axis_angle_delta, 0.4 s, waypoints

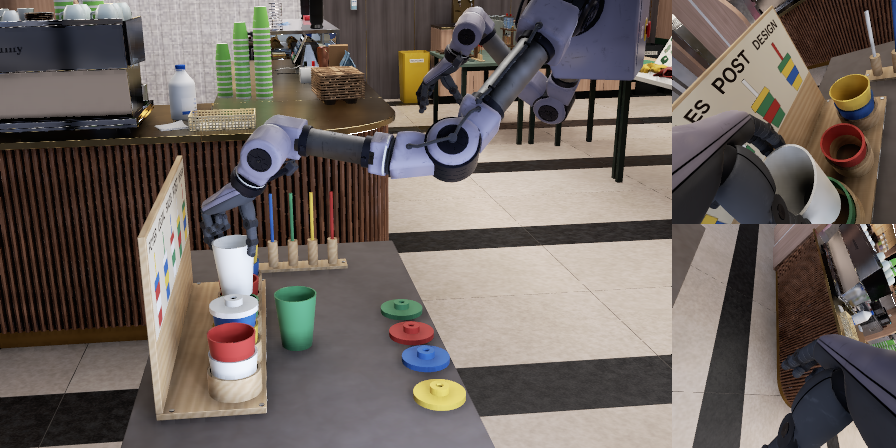R 420 -300 335, -12 -29 -95, 99 -8 -10, 96, tips 15 -12 123, 26 105 124, 5 106 125, -16 106 122, -40 102 103. L 566 543 194, 0 0 -100, -98 18 0, 71, tips 15 -4 124, 24 -89 125, 5 -89 125, -12 -43 56, -28 -40 51. Base. Camera -201 1726 670, 40 -86 -30, -91 -42 -2

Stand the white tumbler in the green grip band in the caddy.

right position: 0.0 0.0 0.0; rotation: 0.78 -0.63 0.04 0.9
left position: 0.0 0.1 -3.3; rotation: 0.97 0.20 0.16 0.1; gripper: 5.6; thumb: 0.1 -1.2 0.0; index: -0.1 0.6 0.0; middle: 0.0 0.6 0.0; ring: 0.0 0.0 0.0; little: 0.0 0.0 0.0
base: 0.0 0.0 0.0
